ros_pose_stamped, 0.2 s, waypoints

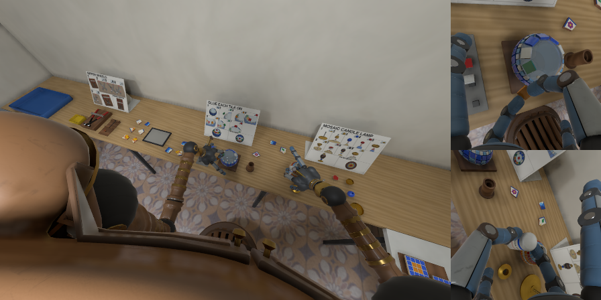R 570 -228 253, 65 37 -66, 50 -87 0, 26, tips 0 -22 178, 127 0 173, 0 23 179, -116 0 177. L 583 232 111, 40 -39 -83, 50 -67 55, 15, tips 0 16 164, 122 0 174, 0 -18 164, -122 0 174. Base. Head 18 57. Camera 100 20 1040, 51 17 -84, 31 -95 0
right_pose: {position: {x: 0.5704, y: -0.2279, z: 0.2532}, orientation: {x: -0.882, y: -0.234, z: -0.395, w: 0.106}}
right_gripper: {position: 0.0259}
right_thumb: {thumb_x: 0.0000, thumb_y: -0.0222, thumb_z: 0.1783}
right_index: {index_x: 0.1267, index_y: -0.0001, index_z: 0.1726}
right_middle: {middle_x: -0.0001, middle_y: 0.0233, middle_z: 0.1790}
right_ring: {ring_x: -0.1156, ring_y: -0.0001, ring_z: 0.1769}
left_pose: {position: {x: 0.5833, y: 0.2325, z: 0.1115}, orientation: {x: 0.905, y: 0.311, z: 0.130, w: 0.258}}
left_gripper: {position: 0.0148}
left_thumb: {thumb_x: 0.0000, thumb_y: 0.0164, thumb_z: 0.1638}
left_index: {index_x: 0.1215, index_y: 0.0000, index_z: 0.1741}
left_middle: {middle_x: -0.0002, middle_y: -0.0181, middle_z: 0.1635}
left_ring: {ring_x: -0.1217, ring_y: 0.0000, ring_z: 0.1740}
base: {forward: 0.0000, left: 0.0000, turn_left: 0.000}
head: {pan: 0.313, tilt: 0.999}

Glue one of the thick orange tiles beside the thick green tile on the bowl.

right_pose: {position: {x: 0.5706, y: -0.2280, z: 0.2532}, orientation: {x: -0.882, y: -0.234, z: -0.396, w: 0.106}}
right_gripper: {position: 0.0114}
right_thumb: {thumb_x: 0.0000, thumb_y: -0.0127, thumb_z: 0.1733}
right_index: {index_x: 0.1300, index_y: -0.0001, index_z: 0.1702}
right_middle: {middle_x: 0.0000, middle_y: 0.0086, middle_z: 0.1713}
right_ring: {ring_x: -0.1155, ring_y: -0.0001, ring_z: 0.1769}
left_pose: {position: {x: 0.5869, y: 0.2175, z: 0.1126}, orientation: {x: 0.870, y: 0.370, z: 0.149, w: 0.290}}
left_gripper: {position: 0.0002}
left_thumb: {thumb_x: 0.0000, thumb_y: 0.0116, thumb_z: 0.1603}
left_index: {index_x: 0.1212, index_y: 0.0000, index_z: 0.1742}
left_middle: {middle_x: -0.0002, middle_y: -0.0112, middle_z: 0.1593}
left_ring: {ring_x: -0.1216, ring_y: 0.0000, ring_z: 0.1741}
head: {pan: 0.311, tilt: 1.000}
